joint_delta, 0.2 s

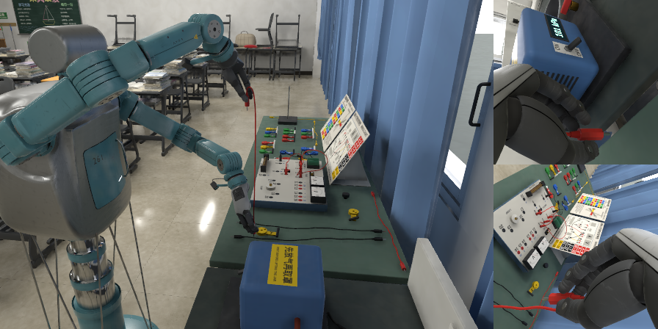R joints 126 12 -95 62 118 -62 -42, 567 17 544, 45 -4 -89, 8 100 0, 5, tips 16 36 124, 24 55 125, 6 56 125. L joints 59 17 -65 73 55 -46 -41, 590 18 121, 44 7 -89, -18 98 -1, 19, tips 15 -29 125, 24 -62 126, 6 -64 125. Torso joints 377. Base. Camera 707 -973 759, -13 91 -39, 99 14 0

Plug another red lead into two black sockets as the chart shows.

R500500500500500500500495t501511496i499497499m500493497 L500498500495501502497491t500495500i500506500m500505500 B500500500
